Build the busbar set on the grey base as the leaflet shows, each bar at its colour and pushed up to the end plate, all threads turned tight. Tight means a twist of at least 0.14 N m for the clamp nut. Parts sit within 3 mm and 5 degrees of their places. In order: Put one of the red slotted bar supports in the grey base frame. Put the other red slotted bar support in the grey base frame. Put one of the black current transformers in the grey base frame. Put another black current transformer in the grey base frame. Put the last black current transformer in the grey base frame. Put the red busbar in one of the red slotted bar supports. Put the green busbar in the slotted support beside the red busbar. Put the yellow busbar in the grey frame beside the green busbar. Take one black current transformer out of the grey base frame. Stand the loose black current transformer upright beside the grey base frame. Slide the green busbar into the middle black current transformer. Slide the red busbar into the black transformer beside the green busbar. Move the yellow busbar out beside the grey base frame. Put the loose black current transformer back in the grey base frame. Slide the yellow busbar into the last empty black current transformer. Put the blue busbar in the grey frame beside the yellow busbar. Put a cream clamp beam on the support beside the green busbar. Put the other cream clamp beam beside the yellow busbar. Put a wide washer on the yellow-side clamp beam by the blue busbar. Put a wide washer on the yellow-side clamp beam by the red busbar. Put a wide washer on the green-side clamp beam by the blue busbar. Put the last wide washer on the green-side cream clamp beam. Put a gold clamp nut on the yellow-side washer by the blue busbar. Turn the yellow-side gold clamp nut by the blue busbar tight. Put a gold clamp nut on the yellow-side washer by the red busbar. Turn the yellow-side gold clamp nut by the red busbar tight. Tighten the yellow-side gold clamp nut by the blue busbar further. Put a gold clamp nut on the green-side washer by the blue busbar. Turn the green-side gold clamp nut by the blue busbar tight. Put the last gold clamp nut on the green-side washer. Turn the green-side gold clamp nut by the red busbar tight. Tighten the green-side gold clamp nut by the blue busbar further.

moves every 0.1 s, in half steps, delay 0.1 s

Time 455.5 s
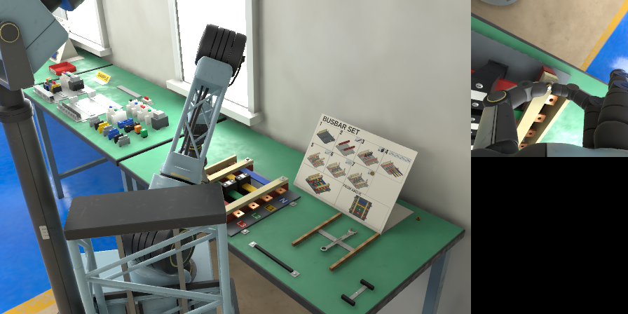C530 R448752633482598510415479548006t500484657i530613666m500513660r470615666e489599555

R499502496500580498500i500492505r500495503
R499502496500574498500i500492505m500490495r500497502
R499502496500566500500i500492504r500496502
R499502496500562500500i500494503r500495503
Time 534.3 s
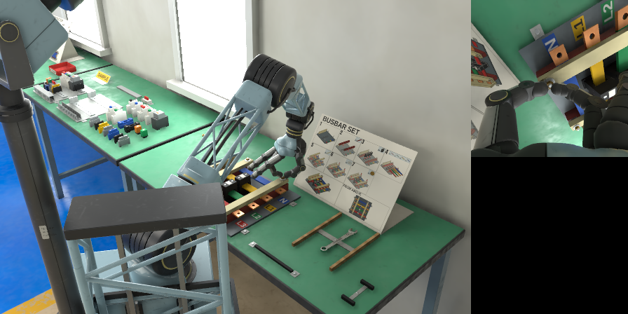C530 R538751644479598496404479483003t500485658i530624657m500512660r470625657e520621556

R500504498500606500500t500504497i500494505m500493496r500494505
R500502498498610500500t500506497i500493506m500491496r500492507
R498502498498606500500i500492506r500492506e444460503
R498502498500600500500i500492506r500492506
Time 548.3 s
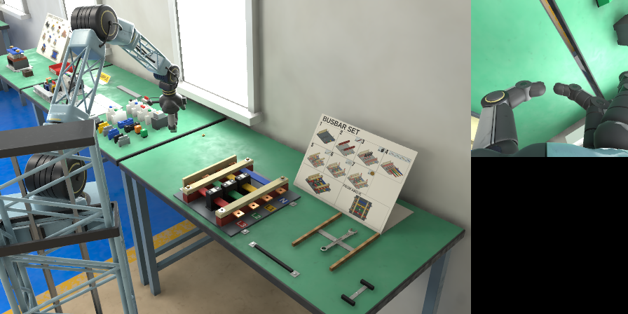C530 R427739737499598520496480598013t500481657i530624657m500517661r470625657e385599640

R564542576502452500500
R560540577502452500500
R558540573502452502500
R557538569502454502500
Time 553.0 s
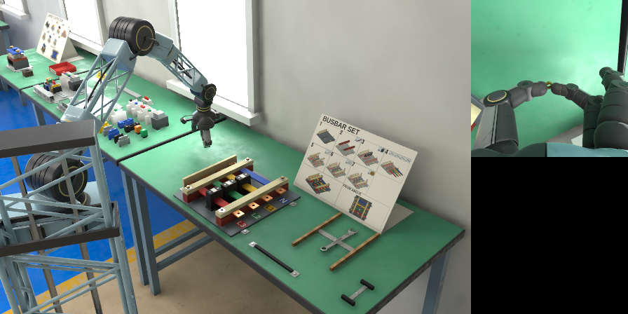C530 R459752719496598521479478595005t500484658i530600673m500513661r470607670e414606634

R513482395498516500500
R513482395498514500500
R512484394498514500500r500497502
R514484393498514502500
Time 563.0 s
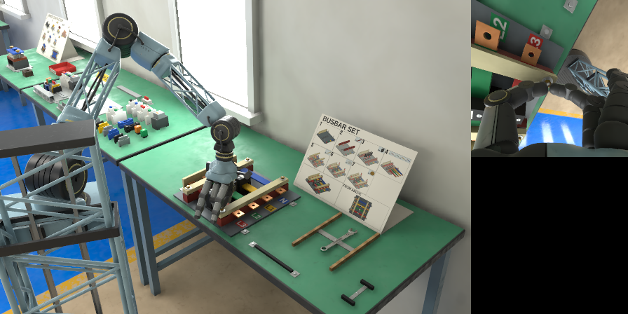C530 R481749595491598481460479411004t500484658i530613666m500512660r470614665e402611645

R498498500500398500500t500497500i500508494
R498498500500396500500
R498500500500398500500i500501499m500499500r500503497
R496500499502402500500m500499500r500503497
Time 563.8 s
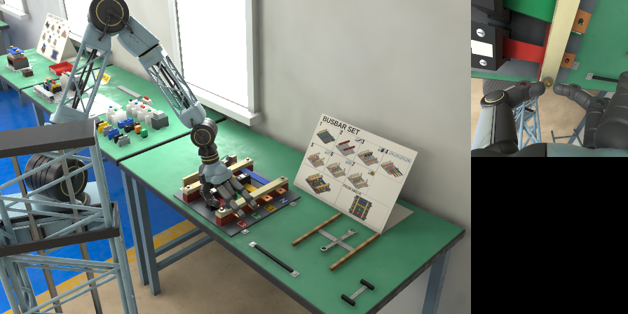C530 R481749595517598488581479445013t500480658i530625657m500517660r470618663e403588616

R500500500502440500500r500503497
R500500498502444500500e523480432
R499502496502444500500r500505496e521486443
R498502500502444500500r500506495e521488445
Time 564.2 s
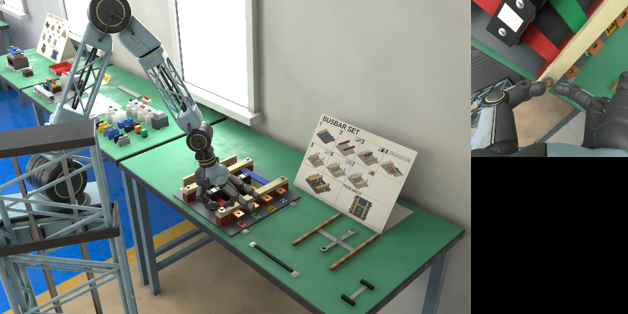C530 R481750595521598496597479486012t500481658i530625657m500517660r470615665e408582601

R500502498502444502500
R500500498500444502500r500505496e523492445
R500500498500444500500r500505496e520494453
R500502500502444500500r500505496e521498457
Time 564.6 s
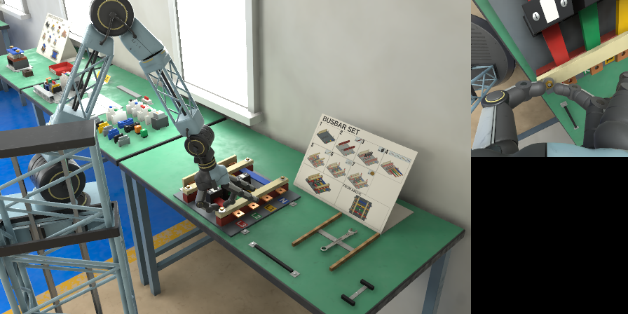C530 R480750595520598506592479532012t500481658i530625657m500517660r470621660e414580587

R502502498502444502500r500503497
R502500498502442502500t500502500m500497500
R500500500500438500500t500505500m500495500r500502498
R500500498500436500500m500495500
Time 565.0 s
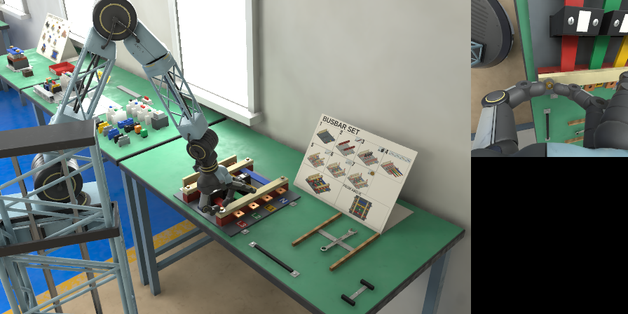C530 R481751595516598513574479564010t500482658i530625657m500515660r470624658e417580579

R500500500502440500500t500504500m500499500
R502500500502458502500t500500499i500499501m500497498
R502500500t500502498i500496504m500493496r500496503
R500500502500520500500t500504497i500493506m500489494r500493506
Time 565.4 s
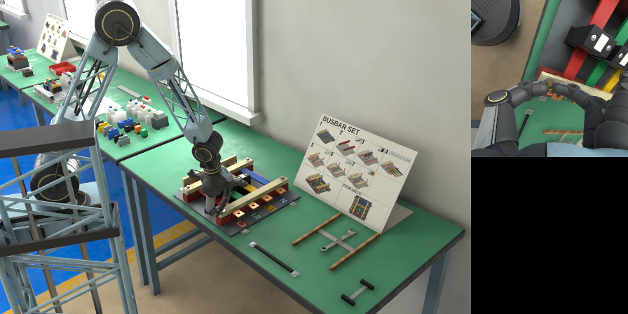C530 R481751595510598518546479586007t500484658i530625657m500515661r470624657e421580570

R498500500500552500500t500505497i500493506m500489494r500493506
R498500500500566500500t500506497i500492506r500492506
R498500500500566500500i500492506r500492506
R498500500500562500500i500492506r500492506
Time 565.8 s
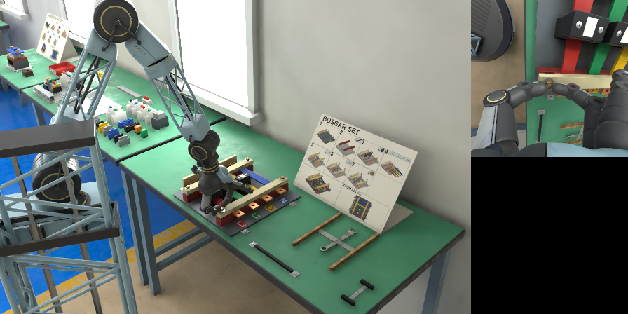C530 R481751595516598514574479564007t500483658i530616664m500514661r470615664e419580575

R498500500498560500500i500492505r500492505
R498500500498558500500i500492505r500492505e477502553
R498500500498558500500i500493504r500492505
R498500500500558500500i500493504r500492505e480506551
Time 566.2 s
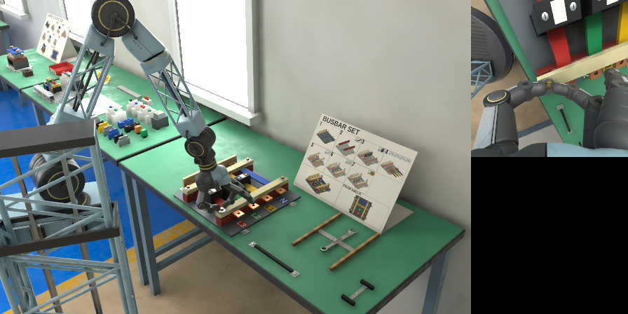C530 R481751595520598506594480526007t500484658i530606671m500514661r470606671e414580587

R498500500500556498500e480508549
R500500500498556498500i500495502m500488493r500497501e479510553
R500500502498558500500
R500500502500560500500i500496501r500499500e481516557
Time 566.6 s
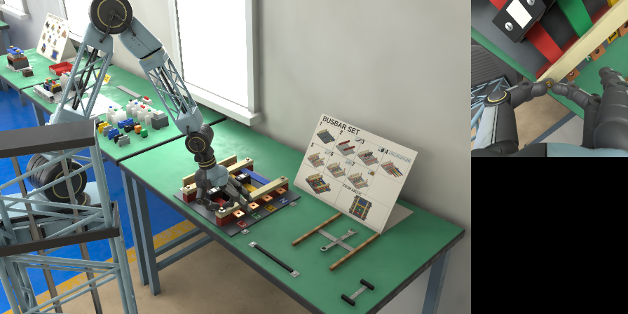C530 R481751595521598497597479486006t500484658i530599675m500513661r470599675e410582598

R498500502500560500500i500496502r500497501
R500500500498562500500e477526572
R500500502498566500500
R500500500498572498500
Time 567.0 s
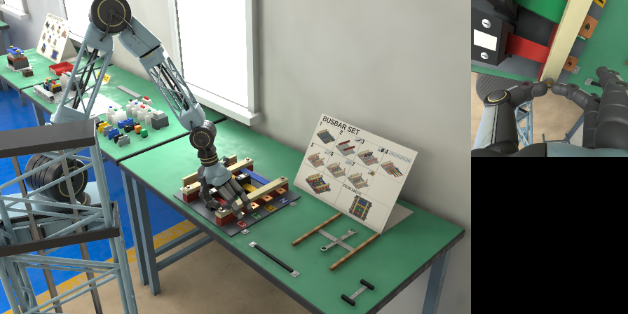C530 R481751595516598488580480443005t500484658i530595676m500513661r470596676e406586611

R500502500498584498500
R500502500498594500500
R502502500500600500500
R502502500500604498500
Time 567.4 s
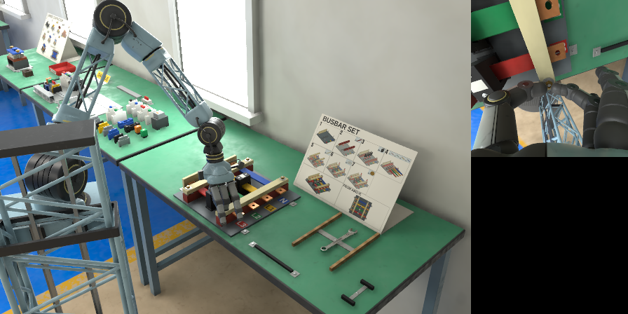C530 R481751595506598480529480407005t500484658i530594677m500513661r470596676e401597630

R502502500498606498500
R502502498498598500500
R502502498500560500500
R502502498500520500500
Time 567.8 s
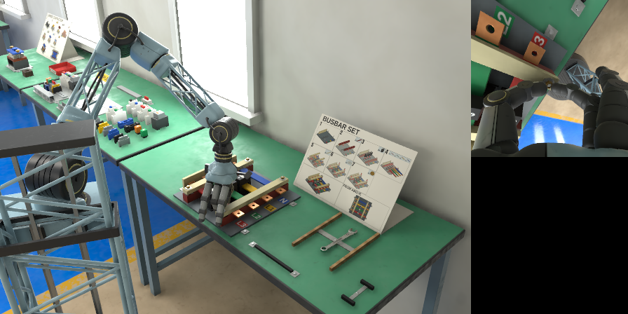C530 R481751595491598481460479411005t500484658i530594677m500513661r470596676e402611645

R502502498500502500500
hold
R500500498500500500500t500504498m500492496r500499501
R502502498500502500500t500501499m500497498r500499500
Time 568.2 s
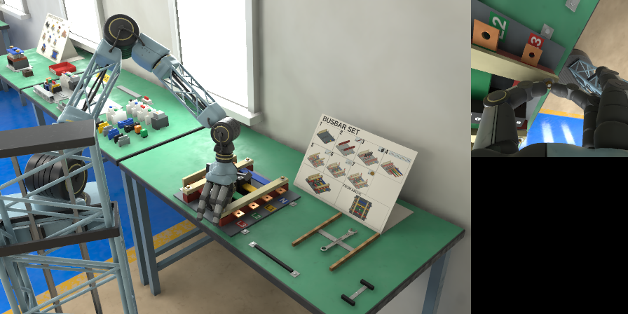C530 R481751595491598481456479413005t500484658i530594677m500513661r470596676e403613646

R502502500500498500500t500499500m500501500r500500499
R500500500500462500500r500501500
R498500500500420500500t500498500m500501500r500501500
R496500501500398500500t500498500m500502500
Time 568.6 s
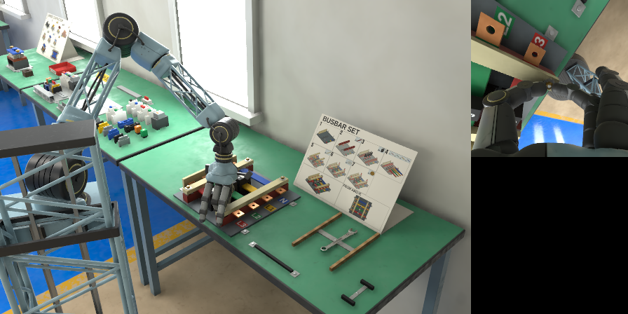C530 R481751595496598480482479404007t500483658i530594677m500514661r470596676e402608642

R498500500500396500500t500497500m500503500
R498498498500398500500i500511494m500503500r500511494
R496498499500400500500t500499500i500519490r500517490
R498498500502410500500i500523486m500501499r500516490
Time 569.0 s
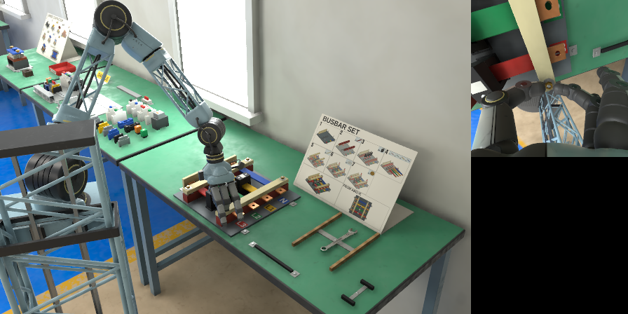C530 R481751595511598482554479419013t500481657i530604672m500517661r470605671e402594626

R500498500502420500500r500515489
R500498498500428500500i500510491r500513490
R498500498500434500500i500508493r500510493
R498500500502440500500i500509492r500505497
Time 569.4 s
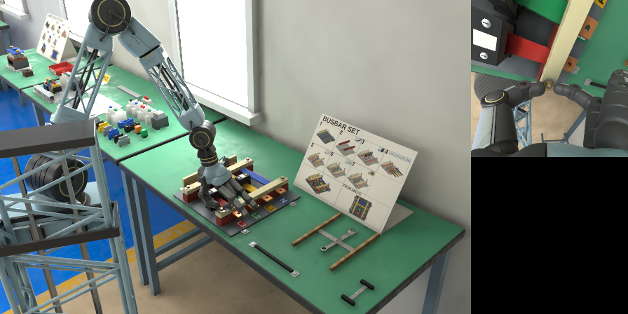C530 R481751595519598489587479455013t500481657i530618663m500517660r470621660e405587612

R500498498502444502500i500506494r500502498e523478430
R500498498502444502500i500505496e521484441
R500500500502444500500i500504496r500501499
R500500498500444500500e521488443
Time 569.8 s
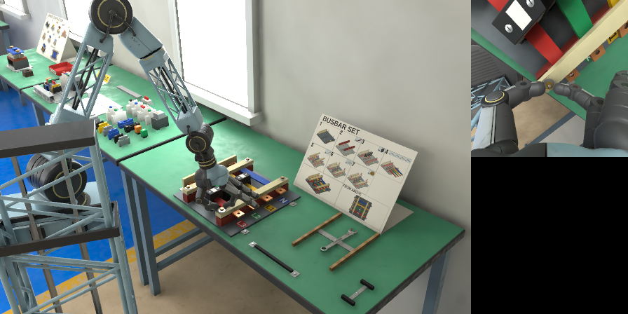C530 R481751595521598500598479501013t500481657i530622660m500517660r470624657e411581595

R499498496500444500500e520492449
R498500500502444502500e520494449
R500500498502444502500e520496451
R500500498502444500500
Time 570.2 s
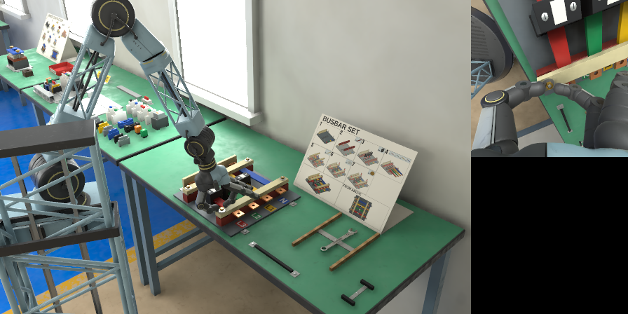C530 R481751595519598507591479536013t500481657i530622659m500517660r470625657e414580587

R500500500500444500500t500502500i500503497m500498500e522498451
R502500498500440502500t500505500m500495500
R502500500502436502500i500503497
R502500498502438500500t500504500m500495500
